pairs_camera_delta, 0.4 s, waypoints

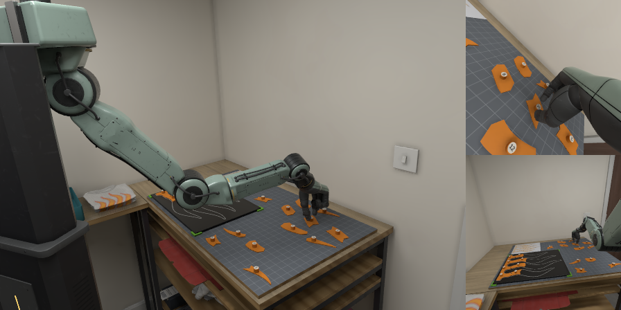R 292 217 1213, 9 95 31, 69 -28 67, 12, tips 20 34 148, 21 78 150, 8 52 90, -13 48 79. Base. Camera 628, -7 -95 -29

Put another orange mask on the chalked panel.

position x=+0 y=+9 z=+4 grip=-7 thumb thumb_x=+0 thumb_y=+4 thumb_z=+0 index index_x=+0 index_y=-6 index_z=+0 middle middle_x=+0 middle_y=+1 middle_z=-1 ring ring_x=+0 ring_y=+0 ring_z=+1 | base forward=+0 left=+0 turn_left=+0.0
